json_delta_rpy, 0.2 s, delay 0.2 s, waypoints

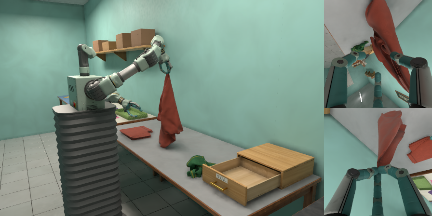R 616 -106 600, 41 7 -91, -25 97 -4, 0, tips 0 -7 142, 8 3 143, -6 2 142. L 436 60 295, 57 -68 -47, 77 64 0, 66, tips 0 41 146, 35 -20 147, -35 -21 147. Base. Camera -366 -1632 691, 51 84 -20, 85 -52 -3

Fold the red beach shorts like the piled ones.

{"right": {"position": {"x": -0.9, "y": -0.1, "z": 0.6}, "grip": 0.19, "thumb": {"thumb_x": 0.0, "thumb_y": 21.7, "thumb_z": -15.4}, "index": {"index_x": -29.9, "index_y": -16.3, "index_z": -27.5}, "middle": {"middle_x": 28.1, "middle_y": -14.8, "middle_z": -26.3}}, "left": {"position": {"x": 0.3, "y": -0.5, "z": 0.4}, "thumb": {"thumb_x": 0.0, "thumb_y": -0.6, "thumb_z": 0.0}, "index": {"index_x": 0.2, "index_y": -0.2, "index_z": 0.0}, "middle": {"middle_x": 0.6, "middle_y": 0.5, "middle_z": 0.0}}, "base": {"forward": 0.0, "left": 0.6, "turn_left": 0.0}}
